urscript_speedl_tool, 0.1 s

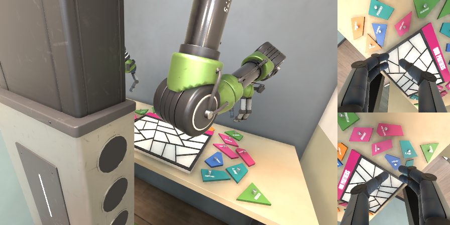R 282 251 593, 0 100 0, 22 0 -98, 21, tips 0 -20 145, 12 18 146, -12 18 146. L -196 252 846, 0 100 0, 93 0 37, 21, tips 0 20 146, 12 -18 147, -12 -18 147. Base. Camera 1267, 3 40 92, 100 -8 0

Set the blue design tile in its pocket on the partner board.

speedl(in_tool([-0.007, -0.003, 0.072, 0.00, 0.00, 0.00]), a=5) # right
rq_move(212) # right
set_thumb([0.000, 0.000, 0.000]) # right
set_index([0.000, 0.000, 0.000]) # right
set_middle([0.000, 0.000, 0.000]) # right
speedl(in_tool([0.000, 0.000, 0.068, 0.00, 0.00, 0.00]), a=5) # left
rq_move(212) # left
set_thumb([0.000, 0.000, 0.000]) # left
set_index([0.000, 0.000, 0.000]) # left
set_middle([0.000, 0.000, 0.000]) # left
set_base([0.000, 0.000, 0.00])
